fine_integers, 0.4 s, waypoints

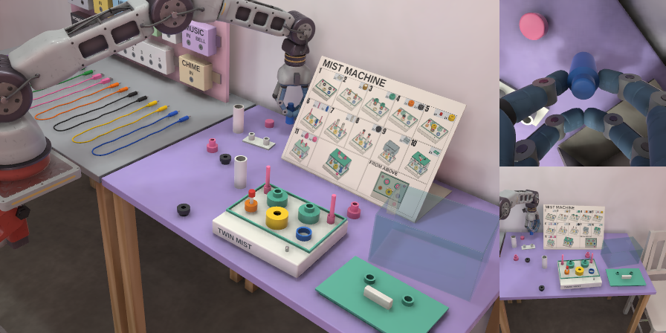R 1006 -295 839, -1 0 -100, 75 -66 0, 20, tips 18 -17 147, 18 19 147, -18 7 143, -18 -5 143. Base. Camera -265 -1258 1634, 64 56 -53, 67 -74 3
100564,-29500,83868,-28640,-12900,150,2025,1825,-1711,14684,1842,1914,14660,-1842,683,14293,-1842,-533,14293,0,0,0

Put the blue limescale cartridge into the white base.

95235,-30844,91881,-28637,-12893,154,575,1826,-384,14174,1842,-20,13961,-1842,91,14069,-1842,46,14000,3,0,0
